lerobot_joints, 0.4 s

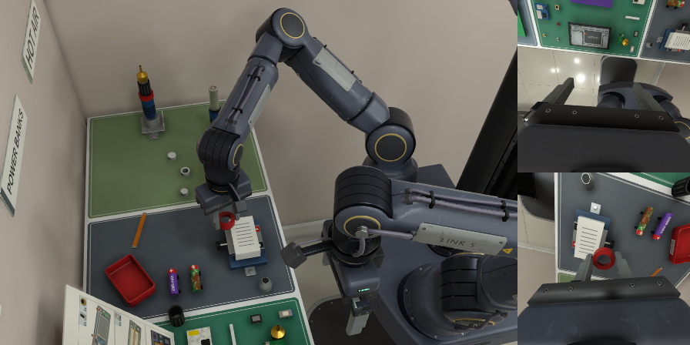R joints 21 45 57 97 -55 78 -55, 464 -117 118, 0 0 -100, 95 32 0, 39. L joints -19 -4 2 95 -19 96 20, 332 217 336, 0 0 -100, 0 -100 0, 110. Torso joints 509. Base. Camera 538 574 1059, -14 -65 -75, -98 21 0
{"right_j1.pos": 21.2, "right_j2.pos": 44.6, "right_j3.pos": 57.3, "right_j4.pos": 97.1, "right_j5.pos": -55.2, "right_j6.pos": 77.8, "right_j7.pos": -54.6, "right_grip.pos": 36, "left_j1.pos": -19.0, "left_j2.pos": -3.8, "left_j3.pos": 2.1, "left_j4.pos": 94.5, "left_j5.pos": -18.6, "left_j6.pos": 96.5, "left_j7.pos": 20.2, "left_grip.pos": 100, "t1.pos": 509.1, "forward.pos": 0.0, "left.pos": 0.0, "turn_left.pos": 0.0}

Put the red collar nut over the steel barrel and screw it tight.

{"right_j1.pos": 39.1, "right_j2.pos": 37.0, "right_j3.pos": 65.5, "right_j4.pos": 98.3, "right_j5.pos": -52.5, "right_j6.pos": 81.2, "right_j7.pos": -83.8, "right_grip.pos": 30, "left_j1.pos": -19.0, "left_j2.pos": -3.7, "left_j3.pos": 2.1, "left_j4.pos": 94.4, "left_j5.pos": -18.7, "left_j6.pos": 96.5, "left_j7.pos": 20.2, "left_grip.pos": 100, "t1.pos": 509.0, "forward.pos": -0.2, "left.pos": 0.0, "turn_left.pos": 0.0}
